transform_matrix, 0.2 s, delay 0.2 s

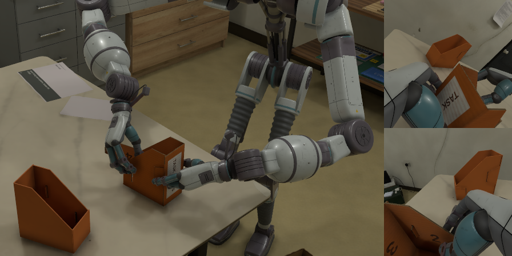R 779 -104 106, 1 59 -81, 99 -13 -7, 22, tips 21 37 153, 30 79 155, 6 79 154. L 749 4 103, -25 -87 -42, -97 23 10, 65, tips 21 0 153, 21 -115 154, 9 -54 93. Base. Camera 1993 700 1153, -76 -38 -53, -49 87 6
right matrix: 0.146 0.989 0.015 0.779 0.798 -0.127 0.589 -0.104 0.585 -0.074 -0.808 0.106; gripper: 0.022; thumb: 0.021 0.037 0.153; index: 0.030 0.079 0.155; middle: 0.006 0.079 0.154
left matrix: -0.011 -0.969 -0.246 0.749 -0.432 0.227 -0.873 0.004 0.902 0.096 -0.421 0.103; gripper: 0.065; thumb: 0.021 0.000 0.153; index: 0.021 -0.115 0.154; middle: 0.009 -0.054 0.093
base: 0.000 0.000 0.000

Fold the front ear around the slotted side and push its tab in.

right matrix: 0.166 0.986 0.017 0.777 0.810 -0.146 0.568 -0.116 0.563 -0.080 -0.823 0.121; gripper: 0.031; thumb: 0.021 0.032 0.153; index: 0.030 0.083 0.155; middle: 0.006 0.084 0.155
left matrix: -0.011 -0.969 -0.246 0.749 -0.432 0.227 -0.873 0.004 0.902 0.097 -0.421 0.102; gripper: 0.063; thumb: 0.021 -0.001 0.152; index: 0.022 -0.115 0.155; middle: 0.009 -0.055 0.093
